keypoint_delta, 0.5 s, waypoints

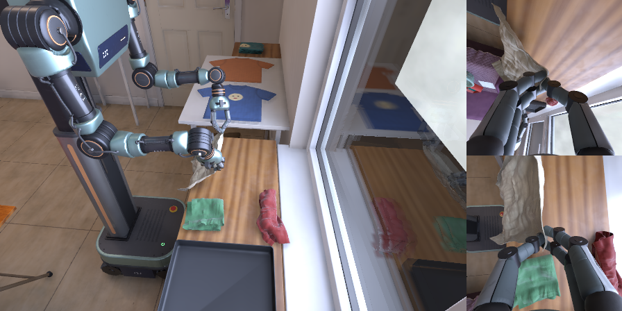R -61 703 737, 15 87 47, 99 -12 -10, 0, tips 0 -5 145, 12 5 148, -12 0 146. L -45 703 976, 9 87 -48, 96 6 28, 0, tips 0 2 145, 12 -5 147, -12 -2 147. Base. Camera 846, 1 66 75, 100 -1 0

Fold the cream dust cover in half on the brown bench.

R554525499501503495501503495t500527483i500475486m500480488 L554526493501503507501503506t500474483i500520489m500520488 B500500500
